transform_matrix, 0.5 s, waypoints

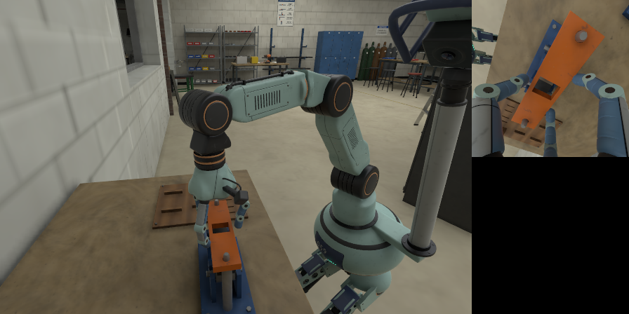R 516 108 157, -4 2 -100, 97 -26 -4, 78, tips 0 -47 147, 41 24 147, -41 24 147. Base. Camera 656 515 516, -38 -83 -41, -91 42 0
matrix: 0.257 0.966 -0.036 0.516 0.966 -0.256 0.024 0.108 0.014 -0.041 -0.999 0.157; gripper: 0.078; thumb: 0.000 -0.047 0.147; index: 0.041 0.024 0.147; middle: -0.041 0.024 0.147
base: 0.000 0.000 0.000

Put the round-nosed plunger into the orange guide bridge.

matrix: 0.484 0.872 0.077 0.512 0.870 -0.489 0.065 0.038 0.094 0.035 -0.995 0.200; gripper: 0.061; thumb: 0.000 -0.040 0.147; index: 0.035 0.021 0.147; middle: -0.035 0.021 0.147
